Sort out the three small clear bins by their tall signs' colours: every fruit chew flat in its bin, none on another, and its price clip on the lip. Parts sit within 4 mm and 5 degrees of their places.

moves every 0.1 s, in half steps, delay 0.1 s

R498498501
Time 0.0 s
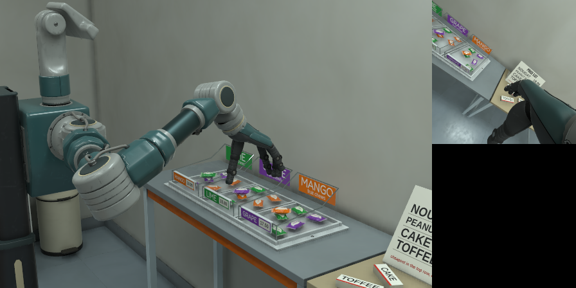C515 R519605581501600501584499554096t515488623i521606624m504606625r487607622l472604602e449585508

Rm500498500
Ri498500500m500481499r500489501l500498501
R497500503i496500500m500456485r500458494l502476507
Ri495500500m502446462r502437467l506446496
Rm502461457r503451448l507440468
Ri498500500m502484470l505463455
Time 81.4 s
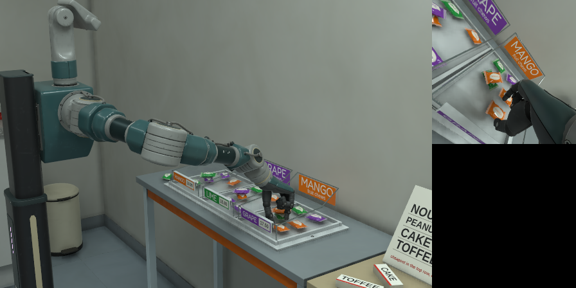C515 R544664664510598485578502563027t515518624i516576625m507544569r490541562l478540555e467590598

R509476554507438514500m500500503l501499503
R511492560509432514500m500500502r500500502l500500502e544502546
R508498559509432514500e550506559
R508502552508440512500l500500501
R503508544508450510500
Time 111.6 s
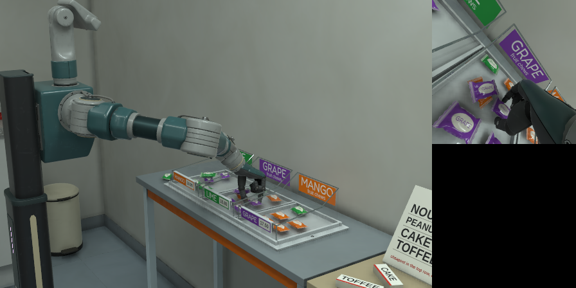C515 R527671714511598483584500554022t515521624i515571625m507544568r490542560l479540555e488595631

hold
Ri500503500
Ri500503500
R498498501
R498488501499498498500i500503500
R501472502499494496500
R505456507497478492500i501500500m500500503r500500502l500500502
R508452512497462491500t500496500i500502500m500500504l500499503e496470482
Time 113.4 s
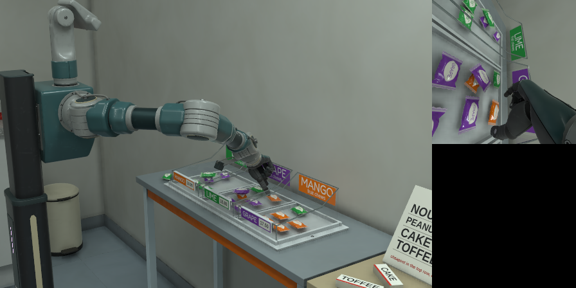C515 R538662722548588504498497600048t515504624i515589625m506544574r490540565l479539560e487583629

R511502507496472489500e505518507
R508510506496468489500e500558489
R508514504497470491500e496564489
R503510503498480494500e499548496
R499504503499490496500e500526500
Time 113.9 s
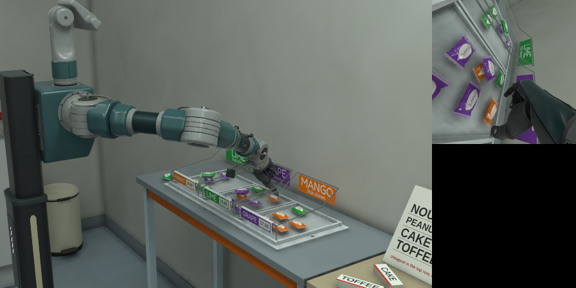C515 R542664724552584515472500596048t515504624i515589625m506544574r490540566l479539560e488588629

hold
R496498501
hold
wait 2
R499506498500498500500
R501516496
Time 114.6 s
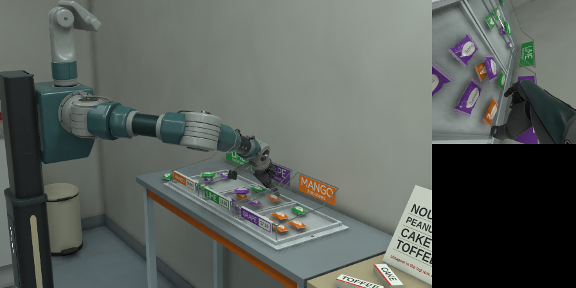C515 R542665724553583516469501595048t515504624i515589625m506544574r490540566l479539560e488591629

R502526495
R501528497t500502500i500496500
R497524499t500508500i500494500
R496518499t500511500i500494500
Rt500504500i500494500
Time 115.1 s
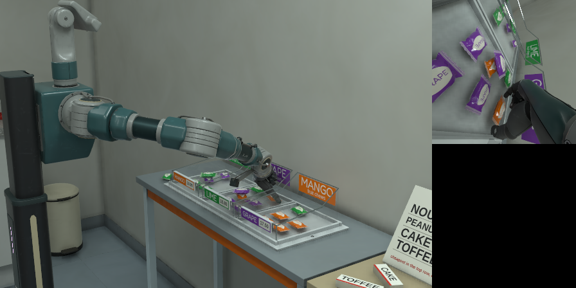C515 R543671723552584517468501595044t515506624i515586625m506544574r490540566l479539560e488595630

R496502501t500499500i500498500
Rt501503500i501493500m500500499r500500498l500500499
R496502501498500501500t501505500m501500497r500500497l500500497
Rt501506500r500500497
Rt501506500i501494500m500500497r500500497l501500497
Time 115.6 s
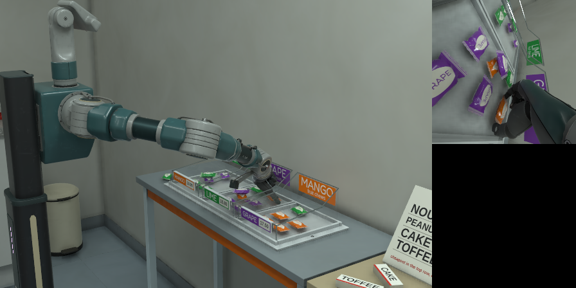C515 R543672723552584517468501595039t514509624i514583625m506544572r490540564l479539558e488596630

R497500499m500500497r500500497
R497488499m500500497l501501498
R496468501m500500497r500501498
R492436503e499464490
R491412503500500500500r500501498l500501499e497452486
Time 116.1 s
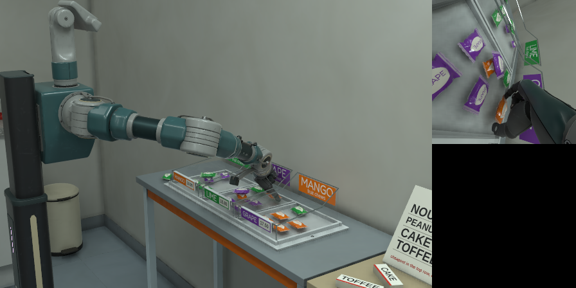C515 R543668723552584516468501595039t515509625i515583625m506544567r490541560l479540555e488595629

R492396503e494456483
R496396499e491462482
R505408485500502500500e491472482
R514430467e486484473
R529456439501506502500e481494464
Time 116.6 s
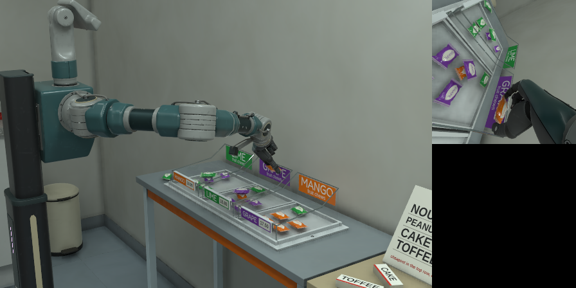C515 R543643721553584516469501595039t515509625i515583625m506544567r490541559l479541554e486583624

R543480413500508500500
R552498395500510500500
R556510389500512500500
R557530386500512500500e482520472
R556554389497510499500e490522482
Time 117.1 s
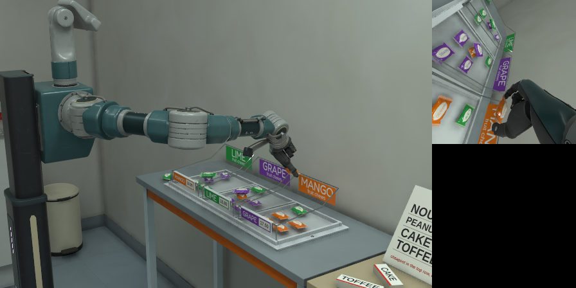C515 R557641696553584512477501597039t515509625i515583625m506544567r490541559l479541554e480585614

R548578402497510499500e497530497
R538592421499508498500
R522584450499504498500
R510566475
R502538493500502500500
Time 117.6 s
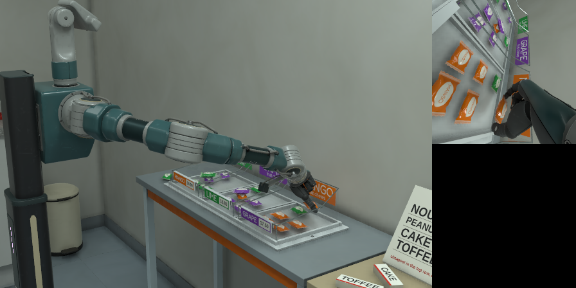C515 R568662676554584509483501598039t515509625i515583625m506544567r490541559l479541554e479593613

R497516499
R496502501
hold
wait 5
R497496499
hold
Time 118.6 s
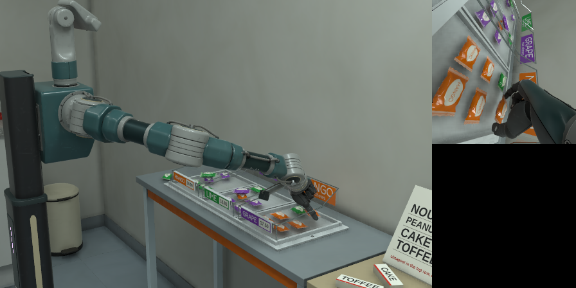C515 R568666675554584508483501599039t515509625i515583625m506544567r490541559l479541554e480596614

hold
R498498501
hold
hold
R496506501499500498500
R496514501
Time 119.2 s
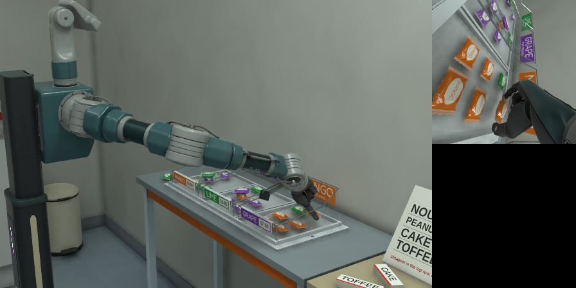C515 R568666675554584508484501599039t515509625i515583625m506544567r490541559l479541554e480596614

R497520503
R499522503t500505500i501495500
R496520501t500502500i500498500
R496514501t500499500i500501500
Rt500498500i500501500
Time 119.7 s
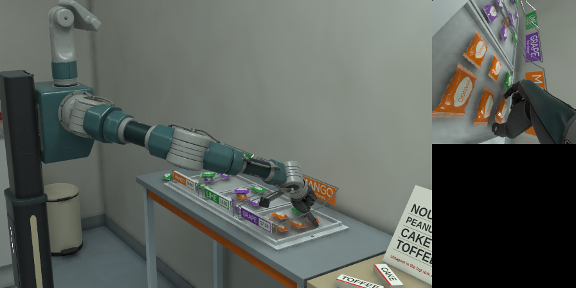C515 R568672675554584508483501599039t515509625i515583625m506544567r490541559l479541554e480599615

R496500501t500498500i500502500
Rt500498500i500503500
Rt500497500i500504500
Rt500499500i500504500
hold
R498496501i501502500
R496484501i501502500
R497464503e501480497
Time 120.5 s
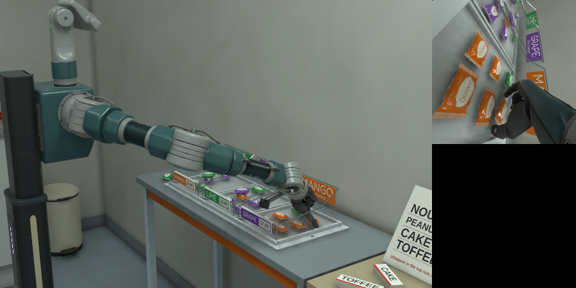C515 R568672675554584508483501599045t515506625i515588625m506544567r490541559l479541554e480599616

R493432511503510503500m500500503r500500502l500500502
R488404521505522509500t500497500i500502500m500500505r500498503l500500503
R483394525508536516500t500491500i500508500m500500506r500498504
R482396528509546520500t500491500
R480404528511552524500m500500502r500500502l500500502e494442496
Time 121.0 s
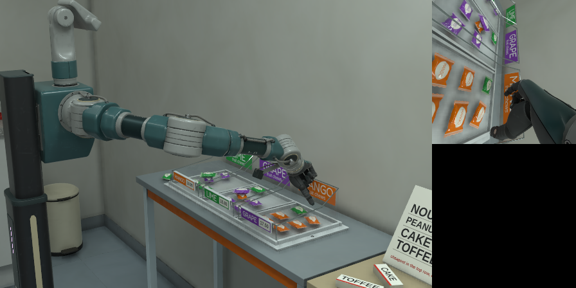C515 R566651679548587501503497600054t515500625i515594625m506544572r490540563l478541556e478589611

R480412528511556526500m500500501r500500502e499448503
R478426529512558528500m500500501e501456508
R476452530513562530500r500500502l500499501
R478476529513564530500r500501501
R478500529513564530500r500501501
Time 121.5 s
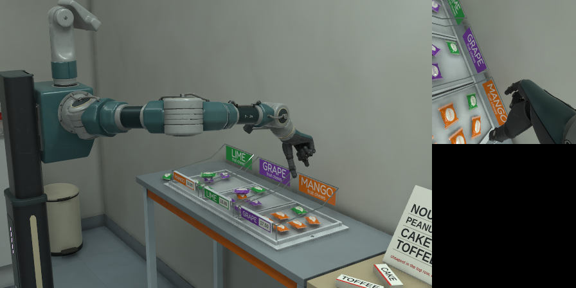C515 R561634685524597490554495584059t515496625i515597625m506544574r490539565l478540559e478576612

R478524527513564530500l501499501
R477552525512562528500
R481578519509556525500
R486596515507542519500
R491598510506524511500
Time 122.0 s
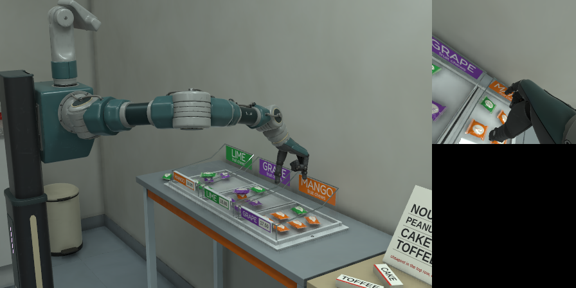C515 R555646691495600494590507544059t515496625i515597625m506544574r490540566l479539560e483575620

R495584504503510503500
R497560499
R496532501
R496510501
R496500501
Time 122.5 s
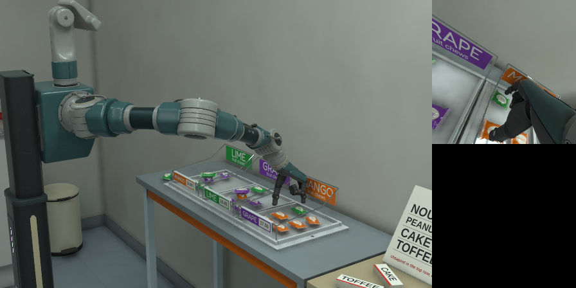C515 R554663692492600497592509537059t515496625i515597625m506544574r490540566l479539560e486581625

hold
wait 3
R500502500500502500500
R503508501
R503512501500502500500
R501514502
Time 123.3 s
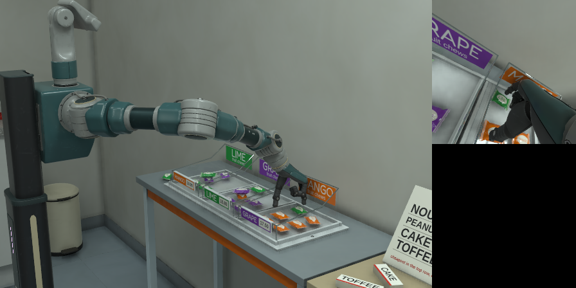C515 R555665692492600497593509537059t515496625i515597625m506544574r490540566l479539560e486582626

R498512501
R496508499
R487504498
R479500495
R476498492e490508478
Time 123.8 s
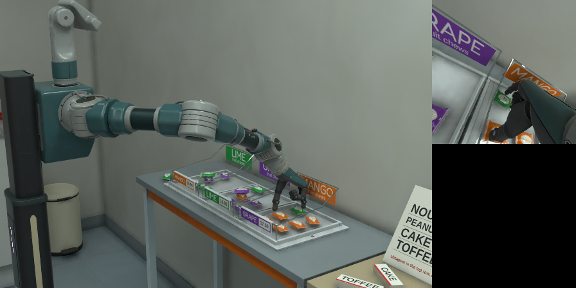C515 R554668692492600497593509536059t515496625i515597625m506544574r490540566l479539560e486583626

R478496491t500502500i500496500e490512478
R483490495t500508500i500491500
R496484501t500511500i500487500
R520484510503500490500t500511500i500487500
R537492515505500483500t500510500i500489500
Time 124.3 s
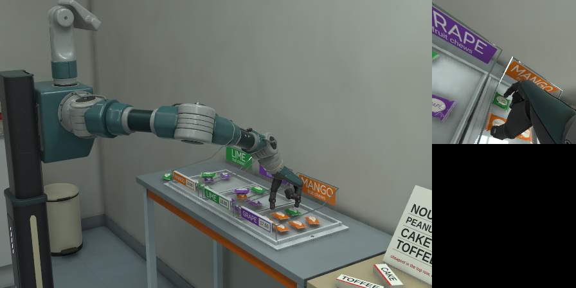C515 R552665691492600497593508536044t515505625i515585625m506544574r490540566l479539560e484584622

R527498512504500488500t500510500i500495500
R508498506t500499500
Rt500503500i500494500m500500498r500500498l500500498
Ri500498500m500500501r499500500l499500500
Rm500500501r500500501l500500501
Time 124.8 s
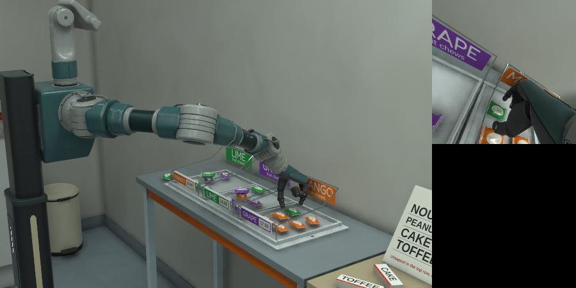C515 R557665693499600500593501536031t515513625i515575625m506544573r490540565l479539559e485585624

Ri500499500m500500501r500500501l500500501
Rt500502500i500501500
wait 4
R498506501499494498500
R501514502499490498500
R499524503500492500500
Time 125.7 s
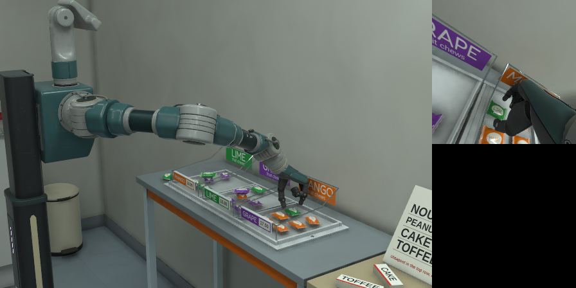C515 R557665693500600499593500538028t515517625i515576625m506544574r490540566l478539560e485585624

R498526501500494500500t500503500i500498500
R498522501t500506500i500495500
R496516501
R496508501t500505500i500495500
Rt500505500i500495500
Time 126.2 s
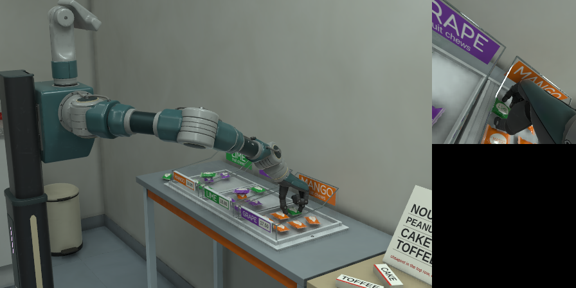C515 R557671693500600500591500542022t515521625i515573625m506543574r490540566l478539560e486587625

Rt500502500i500499500
Rt500506498i500496499m500500498r500500498l501500499
Rm500500497r500500497l501500497
Rt501508499i501494499m500500497r500500497
R496500499t501507499m500500497r500500497l500500497
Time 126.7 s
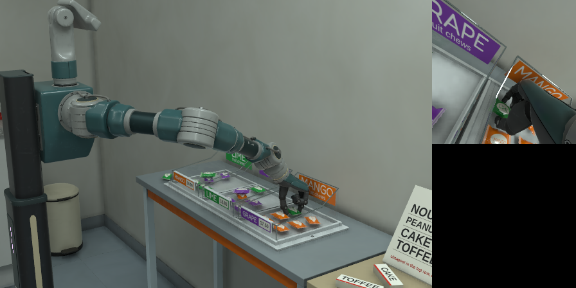C515 R557672693500600500591500542019t515523624i515570625m506544572r490540564l479539558e486587625

R496488499m500500497r500500497
R496470499i500494499m500500497l500501498
R498436501m500500497r500501498
R496410501e490466482
R495396504e490464484
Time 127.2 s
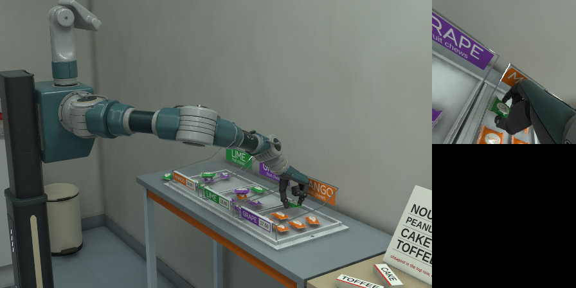C515 R557663693500600499591500542019t515524624i515571625m506544567r490541560l479540555e485585623

R491392510500498500500r500501499l500501499e492466488
R481392526501496502500e494466496
R470398547501494502500e498466505
R453418576500490500500e509472525
R439442598500488500500e513470538
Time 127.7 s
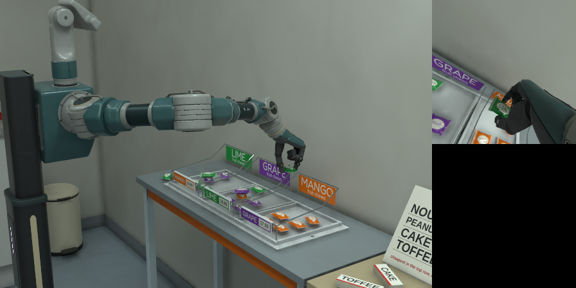C515 R553636700500600500589500545019t515524624i515571625m506544567r490542559l478541554e483576621

R431470609500486500500
R429488610500486500500
R429498610500486500500
R429498612500484500500e521486571
R429500612501484502500e518486576
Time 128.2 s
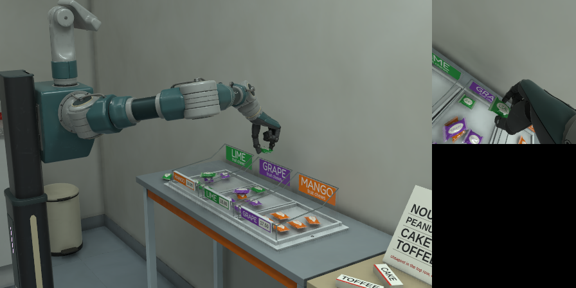C515 R535630728500600500583500556019t515524624i515571625m506544567r490542559l478541554e487570634

R427502613500486500500e515486584
R429522610500486500500e514502588
R430542608502486499500e512512593
R438570596502486499500
R448588580500488500500
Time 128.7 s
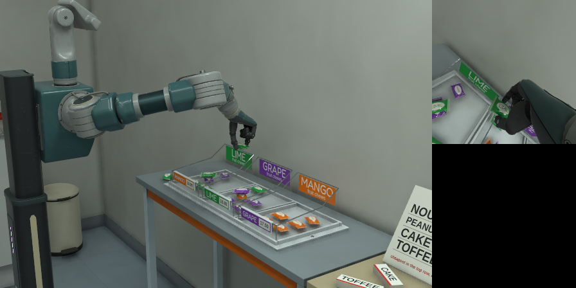C515 R517636757500600500575500567019t515524624i515571625m506544567r490542559l478541554e491568657

R464600553
R478598529502498499500e504556541
R491586510502498499500e502548525
R496566501t499506499e501536515
R498540501
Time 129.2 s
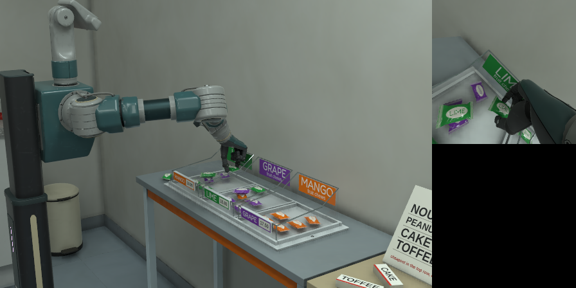C515 R510661767499600500571501570019t515524624i515571625m506544567r490542559l478541554e493581671

R498518501
R498504501
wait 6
R497500499
hold
hold
Rt502506499i501493499
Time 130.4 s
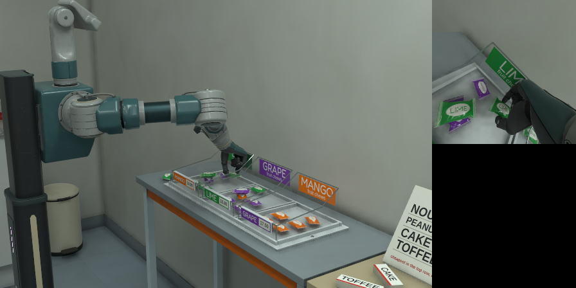C515 R510665767499600500571500570019t514524624i515571625m506544567r490542559l478541554e493584672

hold
R496500501
R496506499
R494514500499500498500
R493522498
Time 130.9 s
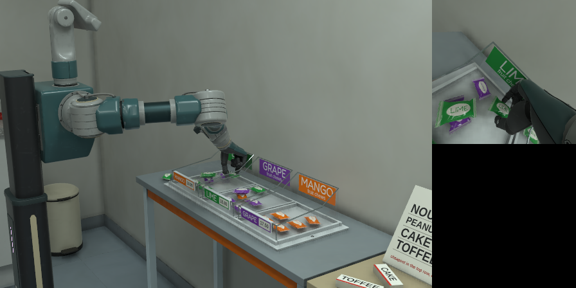C515 R510666767500600500571500570019t515523624i515570625m506544567r490542559l478541554e493584672

R496526499t500505499i501495499
R497522499t500502500i500498500
R496516501t500499500i500501500
Rt500499500i500501500
R498502501t500498500i500502500
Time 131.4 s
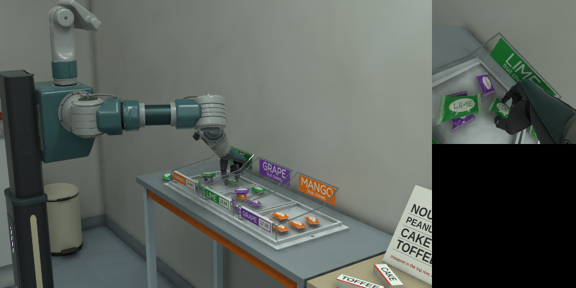C515 R510671767500600500571500570020t515522625i515571626m506544567r490542559l478541554e493588673

Rt500498500i500503500
Rt500497500i500504500
Rt500496500
Ri500503500
R496498499
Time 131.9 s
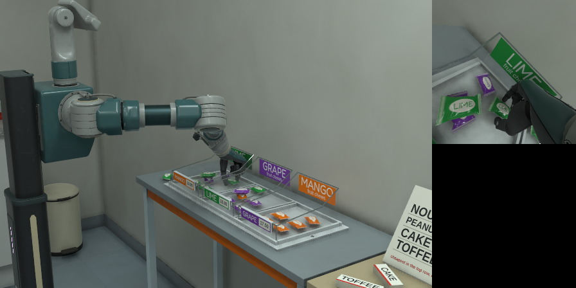C515 R510671767500600500571500570024t515520624i515574625m506544567r490542559l478541554e493588673

R494486500500498500500t501498500
R489466504500492500500
R470446511500476500500t500501500i500499500m500500503r500500502l500499502e500460494
R448436516500458500500t500499500i500501500m500500505r500498503l500498503
R433452521499444498500i500501500m500500506r500498504
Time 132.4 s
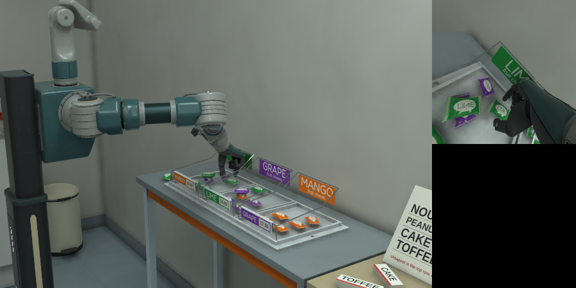C515 R507665768500600500565500576027t516518624i515576625m506544567r490542560l478541554e493584672

R428478525500436500500t500499500i500501500l501499503
R434500523500438500500i500499500r500500502
R445508519500448500500i500499500m500500501r500500502e498502518
R464512513500466500500l500500501e498504513
R483508506500484500500r500501502l500500501e499504509
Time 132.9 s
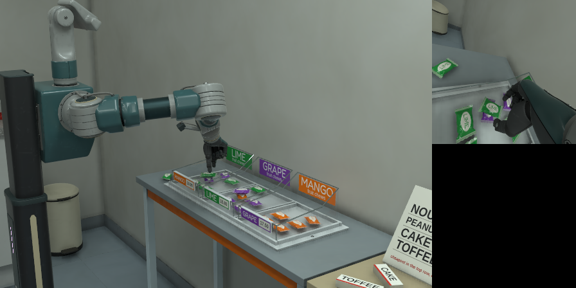C515 R491660773500600499519501598028t515517624i515576625m506543573r490540565l479539558e492579673

R492506501
hold
hold
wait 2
R497506499502500499500
R495514498
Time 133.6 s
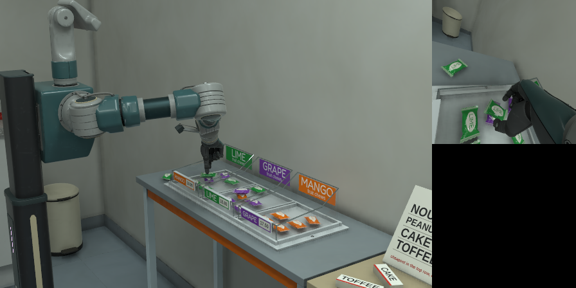C515 R489662774500600499512501599028t515517624i515576625m506543574r491541566l479539559e492580674

R495522498503498501500
R496524499
R497518499
R496510499
R498504501
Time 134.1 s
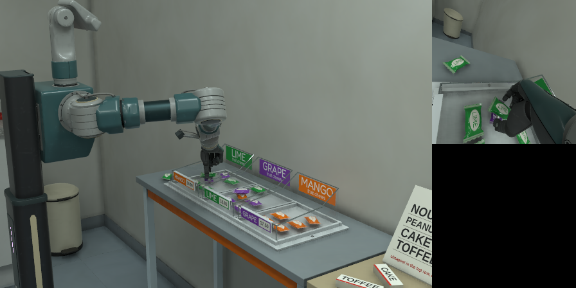C515 R488667773500600501511499599028t515517624i515576625m506543574r491541566l479539559e492583674

hold
hold
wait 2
Rt500505500i500495500
R496498499
Rt500505500i500495500
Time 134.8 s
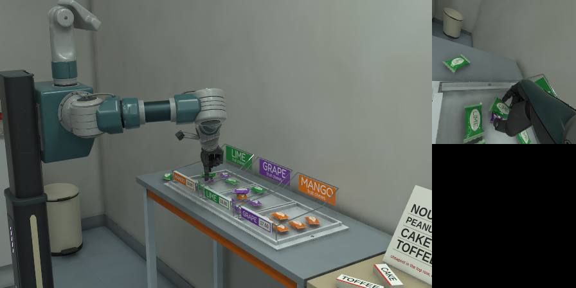C515 R488667773500600501511499599024t515519624i515573625m506543574r491541566l479539559e492584674

R496498501t500504500i500496500
Rt500502500r500500499
Rm500500499r500500498l500500499
Rt499503499i500496499m500500498r499500497l500501498
Rt500503499m500500498
Rm500500498
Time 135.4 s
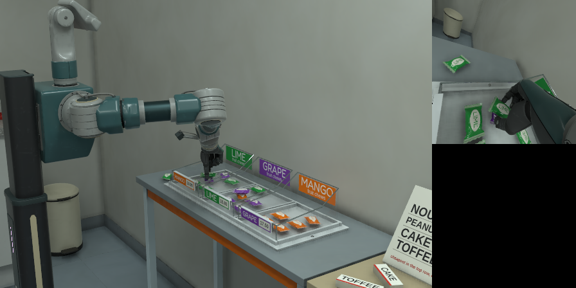C515 R488667773500600501511499599020t515522624i515570626m506543573r490541565l479539558e492584674

Rr500500499
hold
hold
R501488496500510500500
R503476490500520500500
R508476480500536500500
